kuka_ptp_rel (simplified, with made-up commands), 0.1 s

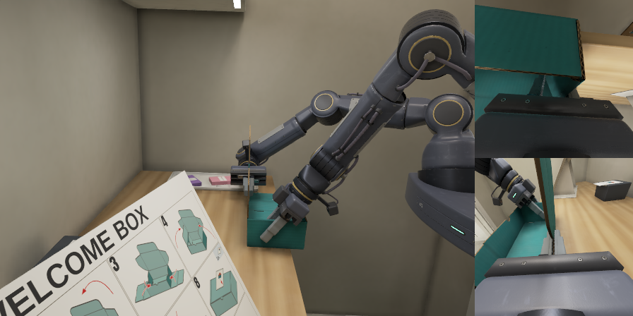R joints 36 79 13 41 39 90 54, 594 -249 865, 9 98 -19, 100 -9 -3, 3. L joints -24 68 5 91 73 -32 -66, 571 -55 834, 59 -6 -80, 9 100 -1, 35. Torso joints 551. Base. Camera 708 711 1222, -8 -96 -26, -100 7 4

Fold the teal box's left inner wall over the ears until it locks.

R: GRIP(0.0)
L: PTP_REL {A1 0.26, A2 -0.24, A3 -0.08, A4 0.16, A5 0.24, A6 0.19, A7 -0.34}
L: GRIP(8.4)
